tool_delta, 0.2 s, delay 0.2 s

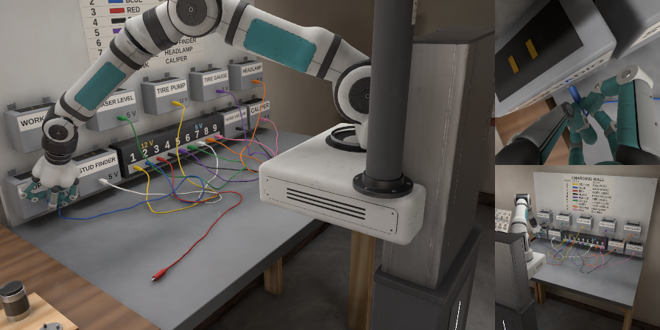R -525 453 975, -38 89 26, 72 46 -51, 18, tips 0 28 100, 25 -8 108, 8 9 143, -9 6 141, -25 -8 109. Base. Camera 526, -2 36 93, 100 5 0

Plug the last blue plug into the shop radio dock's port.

R503492502499499499485t500500500i500500500m491492493r511492492l500500501 B500500500
